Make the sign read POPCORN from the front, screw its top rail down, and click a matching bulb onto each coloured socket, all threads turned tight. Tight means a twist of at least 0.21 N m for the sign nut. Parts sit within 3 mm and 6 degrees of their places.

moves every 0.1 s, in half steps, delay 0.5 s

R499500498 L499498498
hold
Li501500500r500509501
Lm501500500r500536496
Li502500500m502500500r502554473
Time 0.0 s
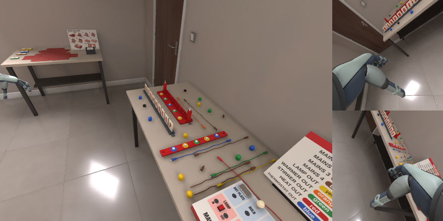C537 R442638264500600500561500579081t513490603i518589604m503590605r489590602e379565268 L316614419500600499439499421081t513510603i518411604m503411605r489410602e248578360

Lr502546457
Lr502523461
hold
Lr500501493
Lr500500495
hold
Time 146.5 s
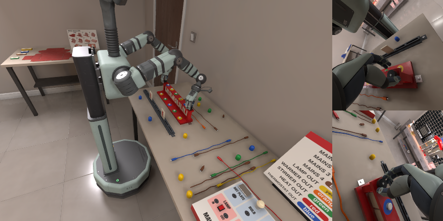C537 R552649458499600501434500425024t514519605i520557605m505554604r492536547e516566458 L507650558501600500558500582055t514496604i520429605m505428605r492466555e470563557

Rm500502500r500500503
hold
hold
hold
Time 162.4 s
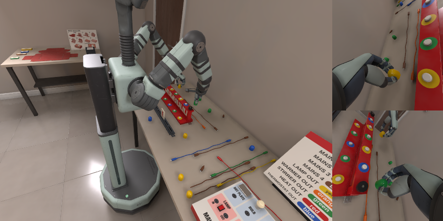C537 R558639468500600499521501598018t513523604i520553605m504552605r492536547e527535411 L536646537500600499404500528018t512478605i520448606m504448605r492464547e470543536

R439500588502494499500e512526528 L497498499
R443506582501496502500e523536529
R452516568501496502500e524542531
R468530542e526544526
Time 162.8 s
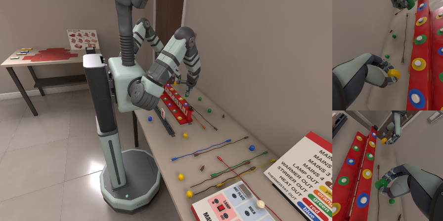C537 R544636488501600499515501599018t513523604i520553605m504552605r492536547e519535424 L529642541500600499404500528018t512478605i520448606m504448605r492464547e462540537

R482528520e520534518
R493512505e510516509
Re503506503
hold
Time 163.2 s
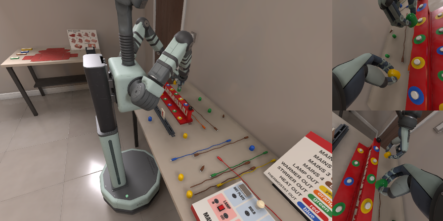C537 R533638506500600499511501599018t513523604i520553605m504552605r492536547e522542430 L529642541500600499404500528018t512478605i520448606m504448605r492464547e462540537

hold
hold
R500500496
R501500493 L500498496
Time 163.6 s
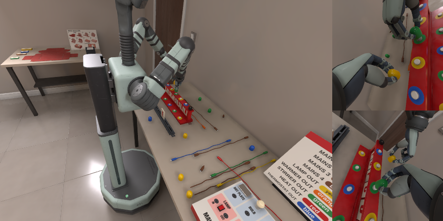C537 R531642509500600499511501599018t513523604i520553605m504552605r492536547e525546432 L529642541500600499404500528018t512478605i520448606m504448605r492464547e462540537

R503500492 L502498495
hold
hold
hold
R497504497503500497500t502521494i498489497m500491496
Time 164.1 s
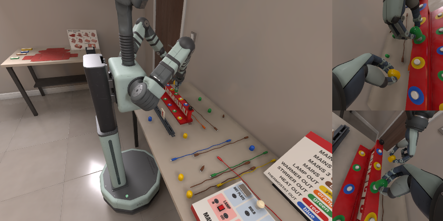C537 R531642509500600499511501599018t513523604i520553605m504552605r492536547e525546432 L529642541500600499404500528018t512478605i520448606m504448605r492464547e462540537

R497510497504500494500t504530487i497484494m500486493
R499512498t504532486i497483493m500485492e509512505
R499512498501500497500t504532485i497481493m500484492e516516502
R499514498r500501499e518520501
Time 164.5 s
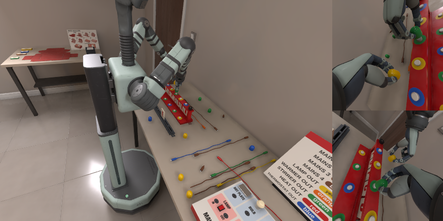C537 R531642508500600499511501599018t513523604i520553605m504552605r492536547e525546432 L529642541500600499404500528018t512478605i520448606m504448605r492464547e463540537

R498518496e516520502
R498516496
R498516496
R497520497
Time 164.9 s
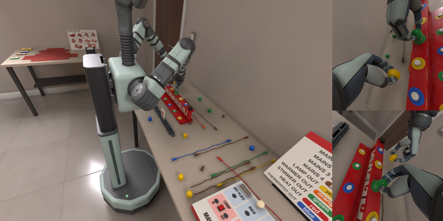C537 R531645508503600501511499599017t513524604i520553605m505553605r492536547e526547432 L529642541500600499404500528018t512478605i520448606m504448605r492464547e463540537

R496526495
R498532494
R497534493
R497534493496498502500
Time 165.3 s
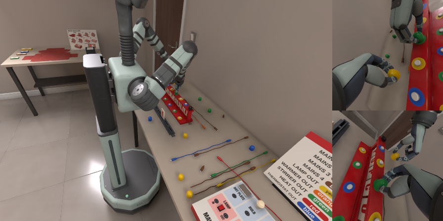C537 R531648508504600502511498599017t512524604i521553606m506553605r492537547e529550433 L529642541500600499404500528018t512478605i520448606m504448605r492464547e463540537

hold
hold
R498514494t505532487i497485494m499486494
R498500494t504528490i497487495m499488495
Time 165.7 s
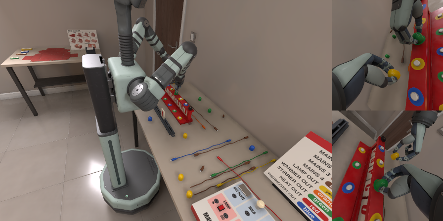C537 R531648508504600503511497599017t511523604i521552605m506552605r492537547e529551433 L529642541500600499404500528018t512478605i520448606m504448605r492464547e463540537

R498496496t504525491i497488495m499488495
R498494496t503523492i498489496m499489495
R498494496t503522493m499490495
Rt503521494i498489497m499490496
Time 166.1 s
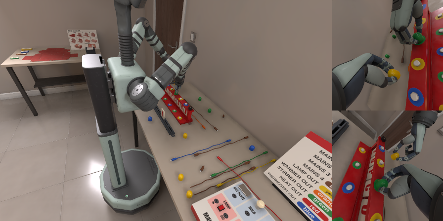C537 R531648508504600503511497599017t511523604i521552605m506552605r492537547e529551433 L529642541500600499404500528018t512478605i520448606m504448605r492464547e463540537

Rt503520494i498490497m500491496
hold
Rt502515496i498492497m500493497
R498500496t500505499i499497499m499497499
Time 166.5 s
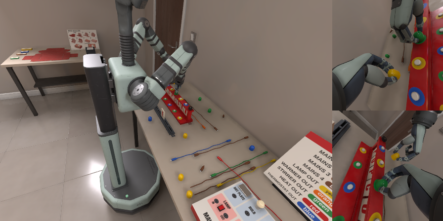C537 R531648508503600501510499599017t511523604i521552605m505552605r492537547e528550432 L529642541500600499404500528018t512478605i520448606m504448605r492464547e463540537

R498502496t499500500i500501500m499500500 L498496496
Rt500499500m500501500 L498490496
Ri500501500m500501500 L498484494
R498502496t500499500i500501500m500501500 L494476490
R498498496t500497500i500503500m500503500 L491472484
R498480496t501494499i500508499m500508499r500499502 L488472477
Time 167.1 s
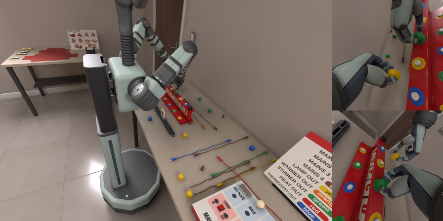C537 R531648508503600502510498599019t511522605i520554606m504553606r492537547e528550433 L529642541500600499404500528018t512478605i520448606m504448605r492464547e463540537

R501462497t501492500i499511499m500511499r500498505 L484476468
R517462493499500498500t501491500i499511500m500511500r500498506 L482484462
R538474486498500496500t501490500i499510500m501511500r500498506 L479494461
R567492483500500494500t501493500i500507500r500499504 L482506462
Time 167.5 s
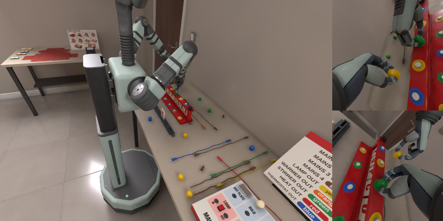C537 R531648508503600501510498599023t511520605i521556606m504555606r492537547e528550433 L528637540500600499404500528018t512478605i520448606m504448605r492464547e460537534

R587506479500500494500t501496500r500500503 L484516468
R596516475499500492500m500502500 L489524474
R598520474498500490500r500500501 L492528482
R596526475497500488500 L494526490
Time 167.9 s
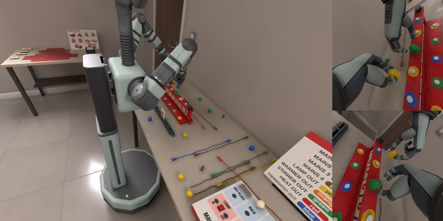C537 R535641507505600501510499599044t512511604i520568605m505567605r492534552e528546429 L525634532500600499404500528018t512478605i520448606m504448605r492464547e457532531

R596528475499500487500 L496518495
R593532474499500487500 L497510497
R593534474497500488500
R593536474498502490500
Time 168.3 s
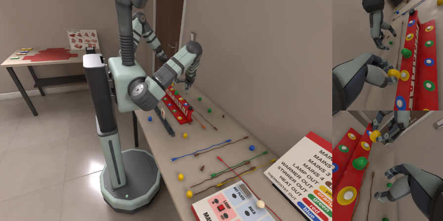C537 R555644502511599499510500599053t513506604i520572605m505571605r492534555e534550426 L522639527499600499404500528018t512478605i520448606m504448605r492464547e459533531

R591540475500500489500
R585546475500500489500
R578548478498500490500
R556546483
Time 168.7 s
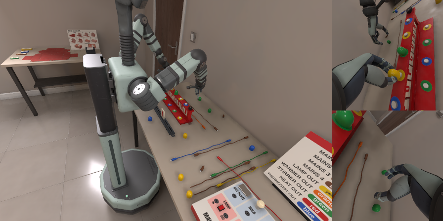C537 R576651497519598497510501599053t513506604i520572605m505572605r492534555e540558425 L522642527500600499404500528018t512478605i520448606m504448605r492464547e460535532

R530542489500500496500
R511524495
R501506497
hold
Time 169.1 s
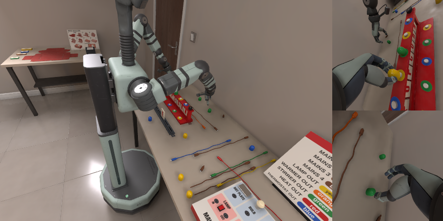C537 R595661492526596496510501599053t513506604i520572605m505572605r492534555e546572425 L522642527500600499404500528018t512478605i520448606m504448605r492464547e460535532

hold
hold
hold
L503506497497500499500t503472489i497517493m500512494
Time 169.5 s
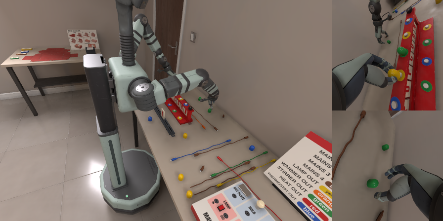C537 R600667491528596496510501599053t513506604i520572605m505572605r492534555e547579425 L522642527500600499404500528018t512478605i520448606m504448605r492464547e460535532

L507512495496500500500t504466485i497520491m500515492
L505514496r500499500
L501512497t505466485i495520491m500516492
L498512496t508471488m500515493r500499499
L498514496t510477492i491515494m499512494
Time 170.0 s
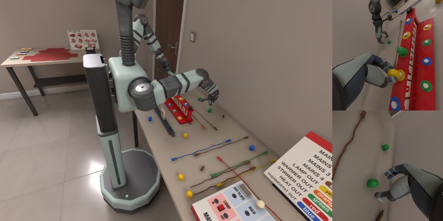C537 R600667491528596496510501599053t513506604i520572605m505572605r492534555e547579425 L522642527500600498404500528017t512478605i520448606m504448605r492464547e460536533

L497520497t513474490i491515493m498514493
L497520497t514471488i491517492m497516492
L495520498500500500500t515467485i491518491m498516492
L495528498t516466485
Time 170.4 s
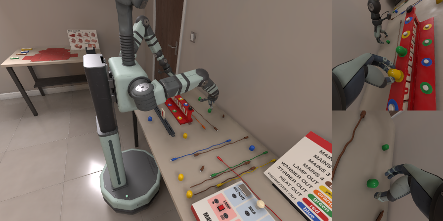C537 R600667491528596496510501599053t513506604i520572605m505572605r492534555e547579425 L523645526500600497404501528012t505475603i526453605m507448605r492464547e462538535

L494530502t511466485i496517492m501515493
L494534502m504513494
R503502501
hold
